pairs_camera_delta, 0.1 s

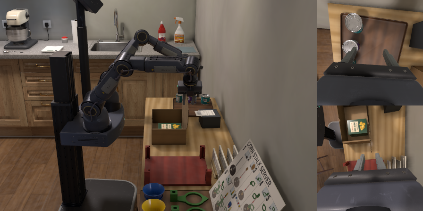R 145 -17 1730, -1 71 70, 100 0 1, 32. L 234 -97 2361, 28 89 35, -1 36 -93, 80. Base. Camera 938, 0 -92 -39

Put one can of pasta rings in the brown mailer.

R: position x=+0 y=+0 z=+0 | L: position x=+40 y=-7 z=+35 rotation rx=+0.5 ry=-0.9 rz=+0.8 | base forward=+0 left=+0 turn_left=+0.0
